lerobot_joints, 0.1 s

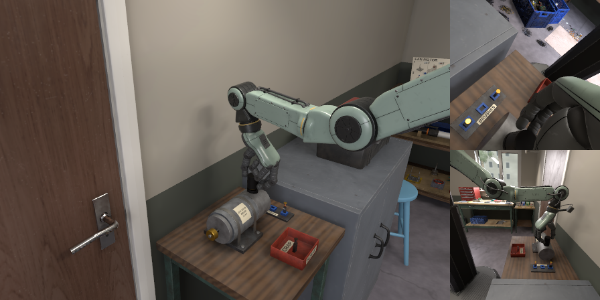R joints -10 47 47 -5 -111 163, 711 84 158, 31 15 -94, -84 -41 -34, 41, tips 20 25 148, 31 84 149, 8 86 150, -14 51 68. Torso joints 812. Camera -16 660 673, 77 -49 -41, -54 -84 1
{"j1.pos": -10.2, "j2.pos": 47.0, "j3.pos": 47.5, "j4.pos": -5.0, "j5.pos": -110.6, "j6.pos": 163.0, "grip.pos": 35, "thumb_x.pos": 19.6, "thumb_y.pos": 25.2, "thumb_z.pos": 148.3, "index_x.pos": 31.2, "index_y.pos": 83.8, "index_z.pos": 149.4, "middle_x.pos": 8.5, "middle_y.pos": 85.9, "middle_z.pos": 149.7, "ring_x.pos": -13.5, "ring_y.pos": 51.3, "ring_z.pos": 67.6, "t1.pos": 811.5}

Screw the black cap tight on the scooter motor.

{"j1.pos": -10.4, "j2.pos": 46.4, "j3.pos": 48.6, "j4.pos": -6.2, "j5.pos": -110.8, "j6.pos": 158.7, "grip.pos": 36, "thumb_x.pos": 19.1, "thumb_y.pos": 25.2, "thumb_z.pos": 148.8, "index_x.pos": 31.2, "index_y.pos": 85.4, "index_z.pos": 149.4, "middle_x.pos": 8.4, "middle_y.pos": 86.0, "middle_z.pos": 149.6, "ring_x.pos": -13.5, "ring_y.pos": 48.1, "ring_z.pos": 75.5, "t1.pos": 811.5}
